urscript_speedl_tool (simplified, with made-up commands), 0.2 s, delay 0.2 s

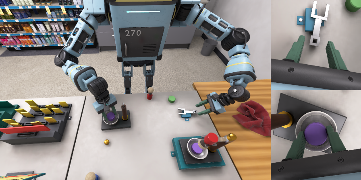R -138 623 327, 16 96 -21, -79 -1 -62, 45. L 387 635 376, -57 82 6, 10 0 99, 46. Base. Camera 1491, 0 77 64, 100 0 0

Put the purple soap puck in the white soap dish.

right: speedl(in_tool([-0.005, 0.001, 0.017, 0.00, 0.00, 0.00]), a=5)
right: rq_move(160)
left: speedl(in_tool([-0.012, 0.000, 0.047, 0.00, 0.00, 0.00]), a=5)
left: rq_move(148)
set_base([0.000, 0.000, 0.00])
